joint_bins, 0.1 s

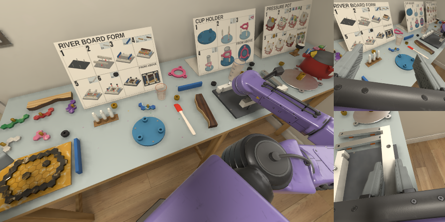R joints 101 134 77 131 -24 130 50, 173 -685 102, -25 -81 -53, -96 30 0, 23. L joints 137 95 62 138 -32 -38 152, 411 141 295, 41 -89 -20, -91 -41 -2, 94. Torso joints 687. Base. Head -40 52. Camera 108 -49 547, 48 -40 -78, -64 -77 0

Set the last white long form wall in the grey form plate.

128 128 127 128 128 128 129 0 128 128 128 128 128 128 128 255 128 128 128 128 128 128
